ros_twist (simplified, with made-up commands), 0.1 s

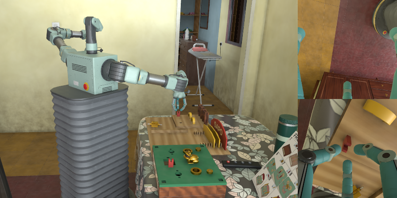R 587 -227 88, 0 0 -100, -69 -72 0, 26, tips 0 -21 147, 18 11 147, -18 10 146. L 361 503 338, 0 0 -100, 0 -100 0, 142, tips 0 82 147, 71 -41 147, -71 -41 147. Base. Camera -886 -1298 737, 70 65 -30, 68 -73 1

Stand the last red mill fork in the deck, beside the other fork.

right_twist: {linear: {x: 0.012, y: -0.004, z: -0.072}, angular: {x: -0.01, y: 0.01, z: 0.09}}
right_gripper: {position: 0.026}
right_thumb: {thumb_x: 0.000, thumb_y: 0.000, thumb_z: 0.000}
right_index: {index_x: 0.000, index_y: 0.000, index_z: 0.000}
right_middle: {middle_x: 0.000, middle_y: 0.000, middle_z: 0.000}
left_twist: {linear: {x: 0.000, y: 0.000, z: 0.000}, angular: {x: 0.00, y: 0.00, z: 0.00}}
left_gripper: {position: 0.142}
left_thumb: {thumb_x: 0.000, thumb_y: 0.000, thumb_z: 0.000}
left_index: {index_x: 0.000, index_y: 0.000, index_z: 0.000}
left_middle: {middle_x: 0.000, middle_y: 0.000, middle_z: 0.000}
cmd_vel: {linear: {x: 0.000, y: 0.000}, angular: {z: 0.00}}
